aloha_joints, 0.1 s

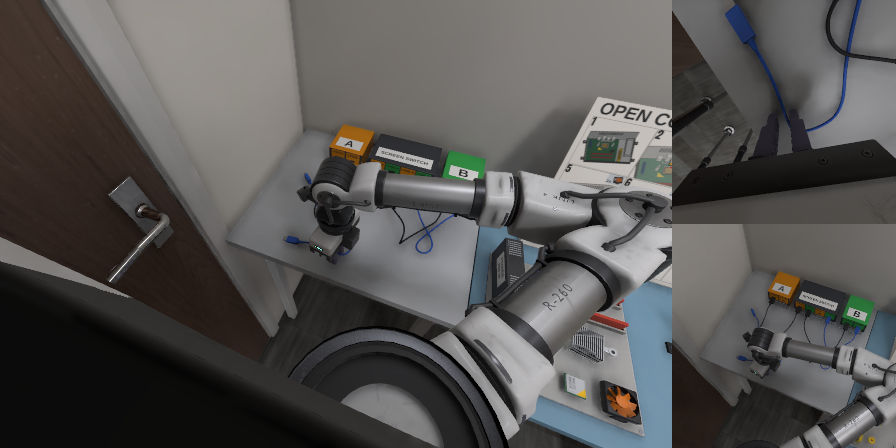R joints 41 94 -98 137 -93 82 -164, 534 147 15, 1 0 -100, 98 -18 1, 17. Torso joints 554. Camera 238 27 572, 54 22 -81, 37 -93 0
[0.720, 1.645, -1.708, 2.394, -1.629, 1.425, -2.862, 0.15, 0.554]

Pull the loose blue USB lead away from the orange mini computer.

[0.720, 1.646, -1.705, 2.394, -1.626, 1.425, -2.862, 0.18, 0.554]
